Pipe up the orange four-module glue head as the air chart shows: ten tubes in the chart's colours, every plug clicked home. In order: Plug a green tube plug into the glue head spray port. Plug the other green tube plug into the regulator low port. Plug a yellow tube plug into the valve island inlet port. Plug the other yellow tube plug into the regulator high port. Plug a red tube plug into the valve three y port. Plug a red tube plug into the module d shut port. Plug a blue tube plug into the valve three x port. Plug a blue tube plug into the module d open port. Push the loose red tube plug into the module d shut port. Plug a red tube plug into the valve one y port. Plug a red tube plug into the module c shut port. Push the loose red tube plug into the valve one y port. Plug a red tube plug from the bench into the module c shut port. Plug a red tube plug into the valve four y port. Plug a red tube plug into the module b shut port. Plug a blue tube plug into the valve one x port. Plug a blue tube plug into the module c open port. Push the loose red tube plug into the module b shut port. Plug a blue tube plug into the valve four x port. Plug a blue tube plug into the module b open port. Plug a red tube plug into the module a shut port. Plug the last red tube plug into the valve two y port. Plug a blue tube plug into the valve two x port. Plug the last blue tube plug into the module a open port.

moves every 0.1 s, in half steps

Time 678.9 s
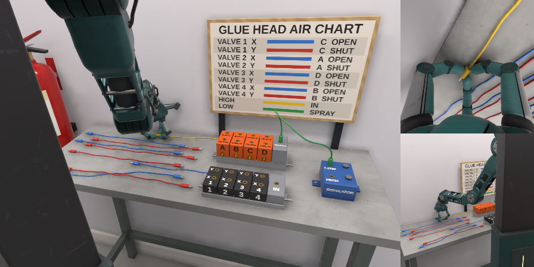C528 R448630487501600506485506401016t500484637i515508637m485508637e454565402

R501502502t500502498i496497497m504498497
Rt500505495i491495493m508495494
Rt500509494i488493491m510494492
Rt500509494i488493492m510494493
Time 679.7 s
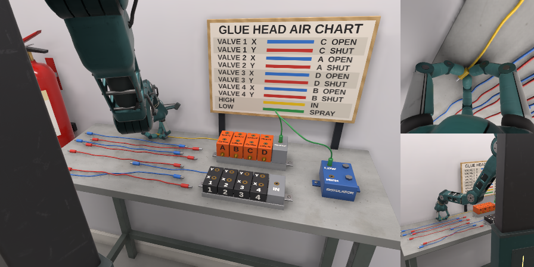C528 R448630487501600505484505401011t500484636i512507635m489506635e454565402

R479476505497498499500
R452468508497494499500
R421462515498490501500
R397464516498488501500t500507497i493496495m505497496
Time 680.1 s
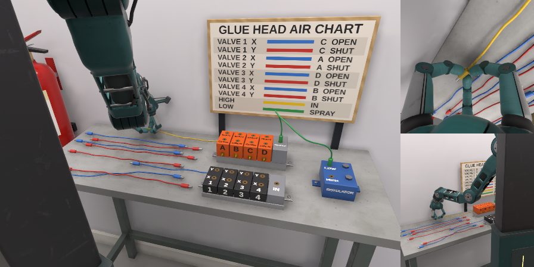C528 R436623489501600504490504401010t500484636i511507635m490506635e450563404

R384466514500488500500
R381472506500488500500
R379478493500488500500t500508496m506497496
R381484481498488501500
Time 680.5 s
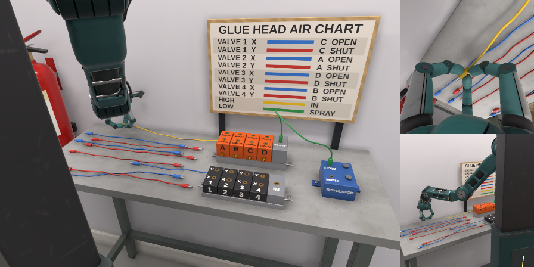C528 R411618489501600504499504400011t500484637i511507635m490506635e439557409

R386492466500488500500
R388496455501488502500
R391504443501488502500
R399508436501490502500
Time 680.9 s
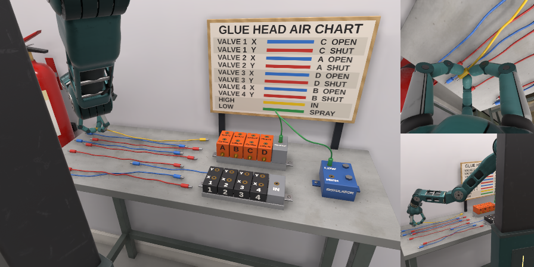C528 R388618479500600505507505400011t500484637i511507635m490506635e428555406

R406514426498490501500
R412518420498488501500
R420526414500486500500
R430532410500486500500
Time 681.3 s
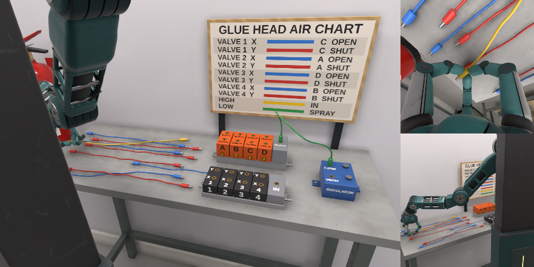C528 R370623462500600504516504401011t500484637i511507635m490506635e420557398

R451534427500490500500
R471528450498494501500
R488524475498496501500
R494516492
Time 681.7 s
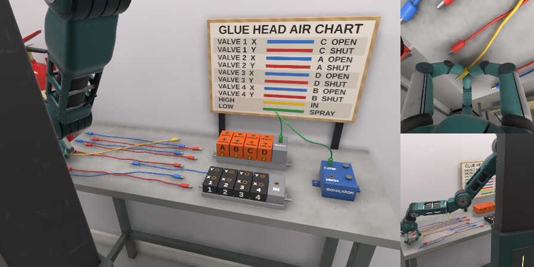C528 R364628453499600504520504402011t500484637i511507635m490506635e418559392

R500508500t500505497i496497497m503498497
Rt500500499i502501500m497502500
Rt500497500i506503501m493504501
R500500500t500496499i507504501m493504501
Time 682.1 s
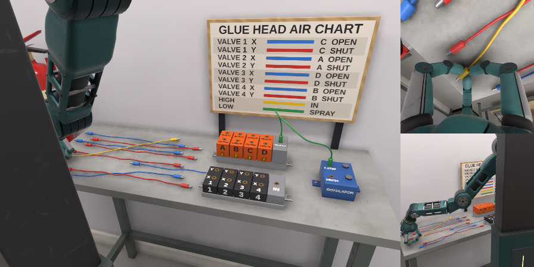C528 R364629453499600504520504402017t500482636i514508636m486508636e418559392

Rt500496500m494504501
Rt500498500m497502501
Rm499500500
R500498500
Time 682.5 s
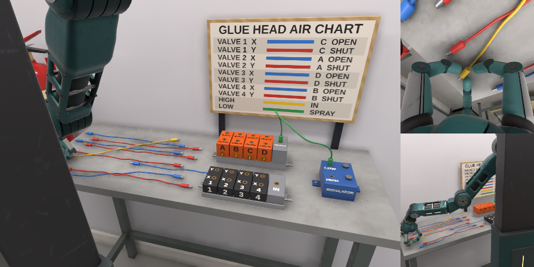C528 R364629453499600504520504402025t500479636i518510636m482510637e418559392

R500490500
R500480500
R500470500
R501466502i499500500
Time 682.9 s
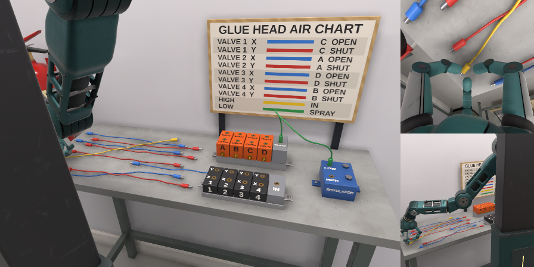C528 R364624453499600504520504402025t500479636i518510636m482510636e419559391

R503476501
R502490499
hold
hold
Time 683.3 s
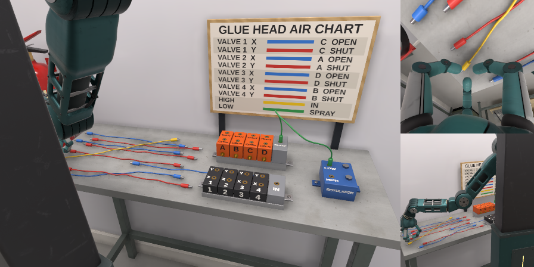C528 R365622453499600504520504402024t500479636i518510636m482510636e419560391

R503484501499510506500
R508466502497520517500
R515458504492538532500
R521462505489552541500
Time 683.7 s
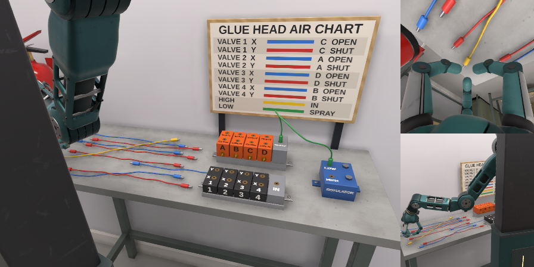C528 R366616454484599502500502400024t500479636i517510636m482510636e423562390

R528464505488560547500
R531468506488562549500
R535470505488562549500
R538472506489562548500
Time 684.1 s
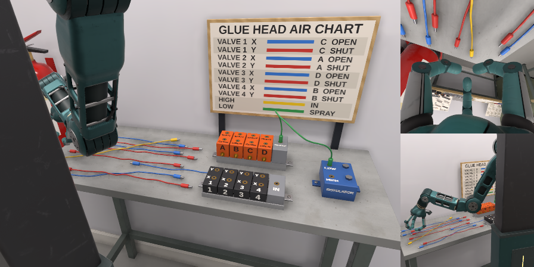C528 R372608455452587509459486410024t500479636i517510636m482510636e433569386

R542474508491562547500
R544476509491562547500
R547478509489562548500
R550482510489562548500
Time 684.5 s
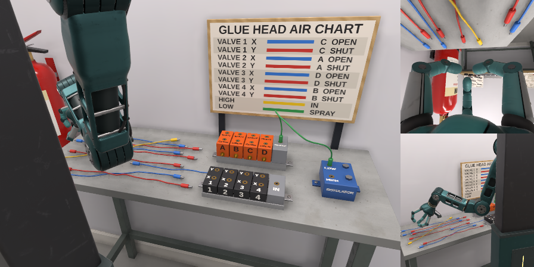C528 R381603457433568530432462437024t500479636i517510636m482510636e443574379

R553484510492564549500
R553486510494564548500
R556486511494564548500
R557488512494564548500
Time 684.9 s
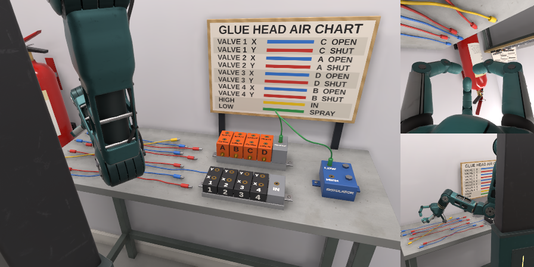C528 R391600460432550555429438468024t500479636i517510636m482510636e452577369

R557492512493564546500
R558494514493564546500
R559496513495564547500
R559498513495564547500
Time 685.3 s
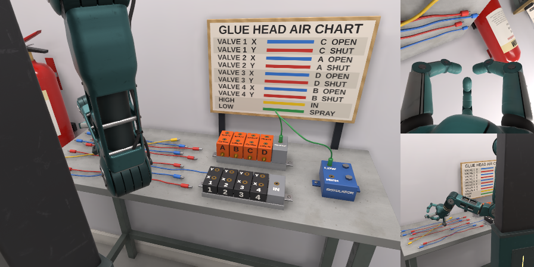C528 R405598464453531583450413504024t500479636i517510636m482510636e456578362

R559498516495564547500
R559500516495564547500
R559502516495566547500
R559504516497566546500
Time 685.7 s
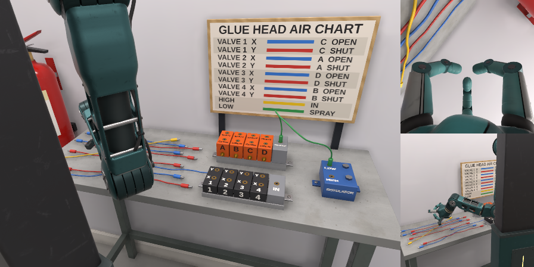C528 R418598467487523596488403522024t500479636i517510636m482510636e458578360

R557506517497566546500
R556508518497566546500
R556510518497566546500
R554512516497566546500
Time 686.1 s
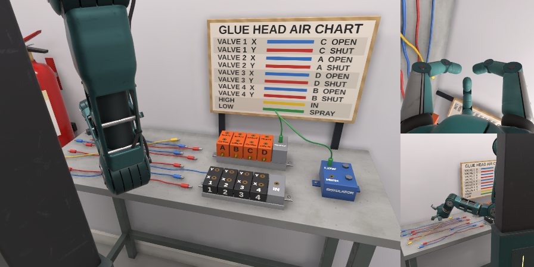C528 R431600471524527593530407519024t500479636i517510636m482510636e456578364

R553514517498566547500
R552516516498566547500
R550516517497566546500
R547518516499566544500
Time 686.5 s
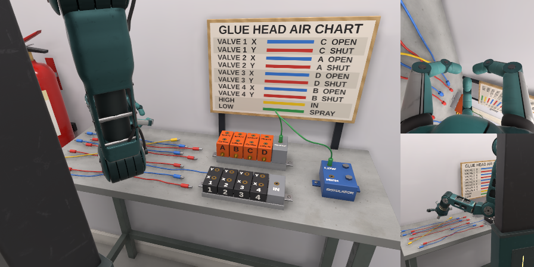C528 R442603474553542574563423498024t500479636i517510636m482510636e452577371

R546520517499566544500
R544524516500566546500
R543524514500566546500
R541526514500564546500
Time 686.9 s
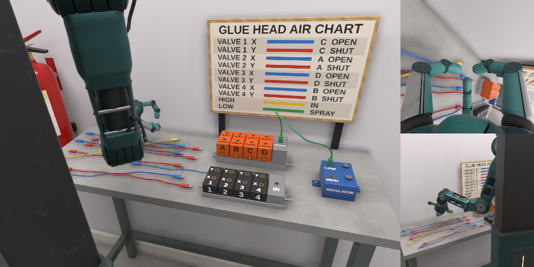C528 R452609476565562544576446464024t500479636i517510636m482510636e450574382

R536528514500564546500
R534532511499566544500
R530534509500566543500
R527534508502562542500
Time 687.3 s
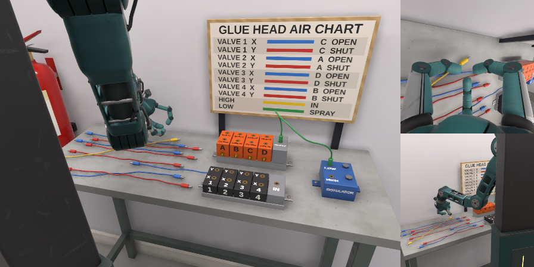C528 R458616478556581515564469430024t500479636i517510636m482510636e451570392

R521536505502546532500
R517534503501528519500
R508522502
hold
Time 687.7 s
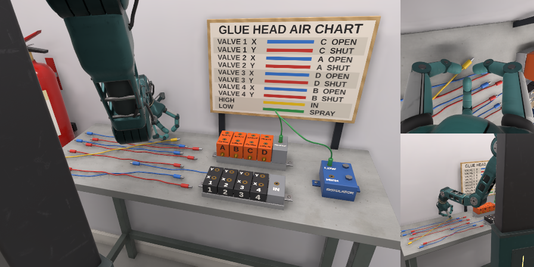C528 R461622478547588506553476419024t500479636i517510636m482510636e454569396

R499500498500500500500
R499500498
hold
R500502500500498500500t500502500i499499500m502499500
R506514498501488502500t500502499i498499499m503498499
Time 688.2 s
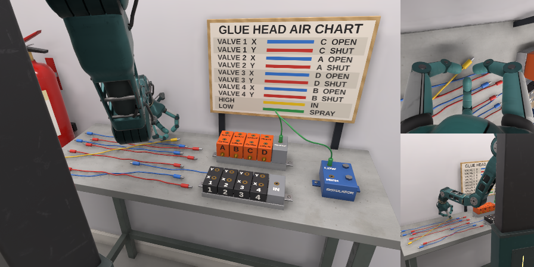C528 R461622478547588506554476419024t500480636i517510636m482510636e454569395

R511528495501478502500t500502500i499499500m502499500
R514530495500482500500t500501499i498499499m502499499
R513526501t500500501i500500501m500500501
R509520503
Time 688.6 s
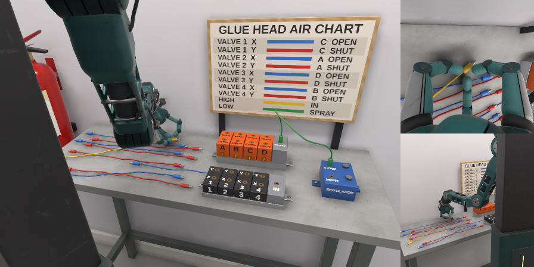C528 R463628478546588511562477425019t500482636i516509636m485509636e455570393

R504516502t500502501i499499501m502499501
R503512501t500505500i496498500m504498500
R502514499
Rt500504500i496497500m504498500
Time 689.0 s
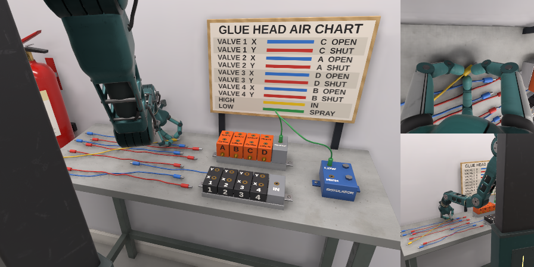C528 R464629478546588511562477425014t500485637i514508636m487508636e456570394

Rt500499500m499500501
Ri496498500
Ri496498500
Ri496498500
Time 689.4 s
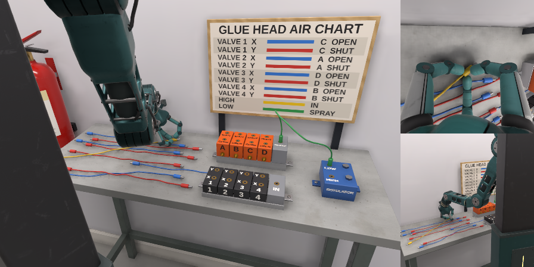C528 R464629478546588511562477425014t500484637i513508636m486508636e455570394

hold
R502514499
Ri496498500
hold
Rt500502499i498499499m502499499
Rt500504497i496497497m504497497
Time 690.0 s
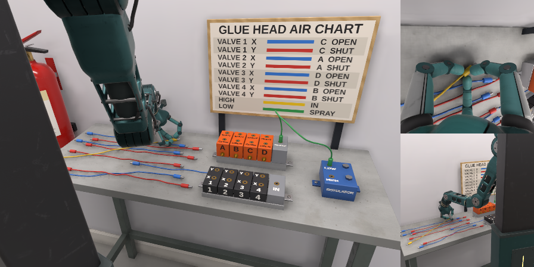C528 R464629478546588511562477425014t500484637i513507636m486508636e456570394

Rt500505497i494497496m506497496
hold
hold
R502500499i497498500
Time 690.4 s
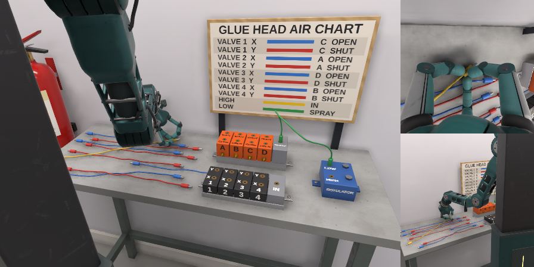C528 R464629478546588511562477425009t500486636i509505632m487507635e456570394

R502484499
R503466491507504503500
R506448477513510508500t500503499i500500501m504498498
R519430456521520520500
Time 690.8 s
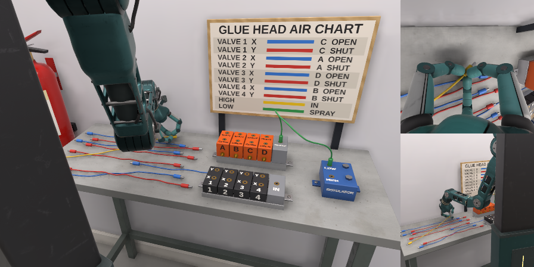C528 R464625477545589512561480424008t500486636i507504633m487507636e456572389

R533420442525530529500t500503498m505497497
R551424432526536531500t500504498i499499500
R564436430523538530500t500504497m506497496
R574448428519538528500
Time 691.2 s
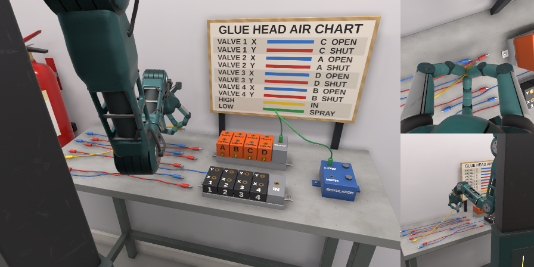C528 R473608463528594521542508410008t500486636i507504633m487507636e461577373

R579456427517536525500
R582466425516536523500
R585474426514536524500
R587480425514536524500
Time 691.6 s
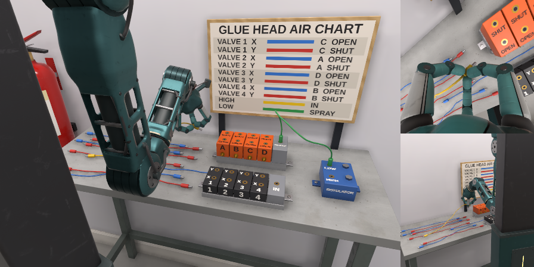C528 R490600448516595527515525404008t500486636i507504633m487507636e461578360

R588484426513536523500
R588490426515536522500
R588494426513536520500
R588500423515538522500
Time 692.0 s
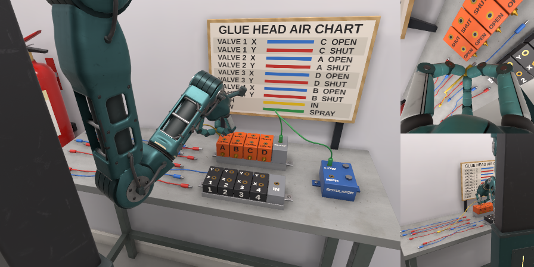C528 R507597433508594534486535407008t500486636i507504633m487507636e458578355

R588504423513538523500
R587510425514538524500
R588514426517538525500
R587522425518540527500
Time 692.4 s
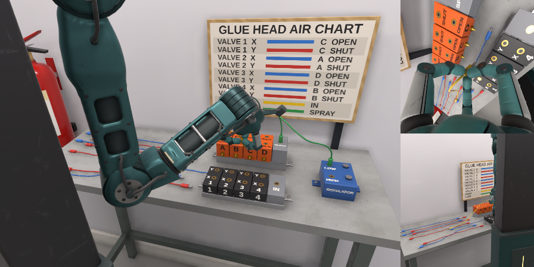C528 R525599417502590544455540420008t500486636i507504633m487507636e458578356

R584528424520542530500
R579540427524546535500
R570548436526546538500
R546546457521534531500
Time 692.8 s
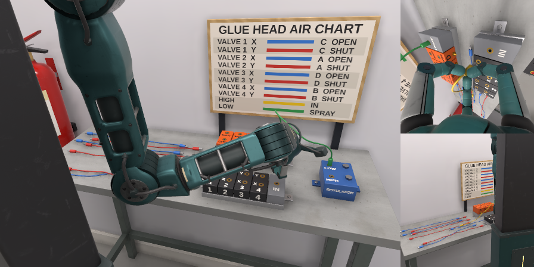C528 R541606403497581559424536446008t500486636i507504633m487507636e465578357

R523538477513522523500
R507524493505512511500
Rt500502498i500500501m504498497
hold
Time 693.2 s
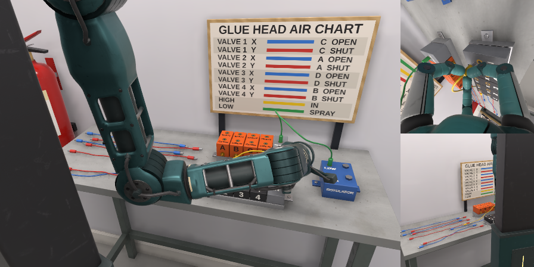C528 R544611400495576565415531457008t500486636i507504633m487507636e466578357

hold
hold
R499502498
R499504491499496496500
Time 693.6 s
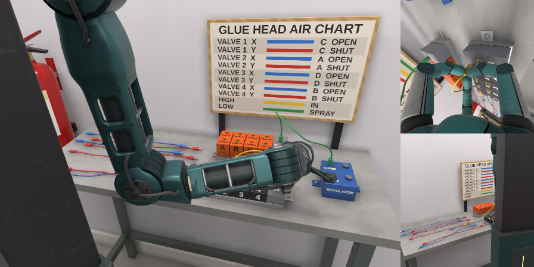C528 R544611400495576564416531457008t500486636i507504633m487507636e466578357

R497506485499494496500
R496506491
R496506501499498498500
R496506505
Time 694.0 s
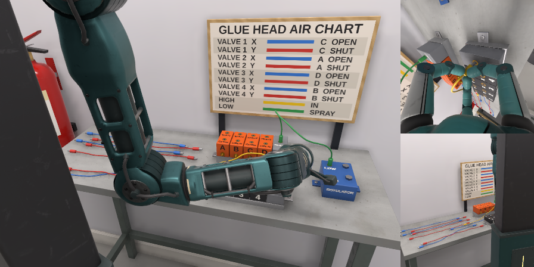C528 R544613398495577564418533454008t500486636i507504633m487507636e466578357

R496506505
R495504503
R495504503
hold
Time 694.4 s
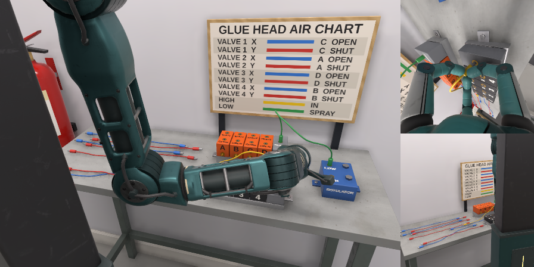C528 R543613399495577564418533454008t500486636i507504633m487507636e465578357

hold
R503502498
R504502495
R503502493496500501500t500503498i500499500m505497496
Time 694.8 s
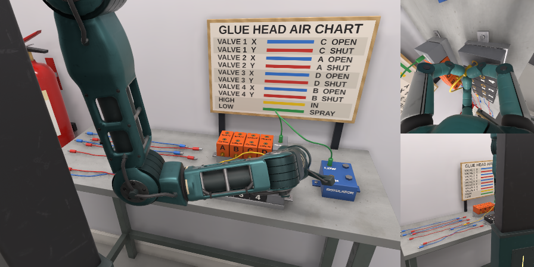C528 R543613399495577564418533454008t500486636i507504633m487507636e465578357

R503502493493500500500t500504498m506497496
R503502493490500500500i499499499
R503504493490500500500
R501504494487500499500
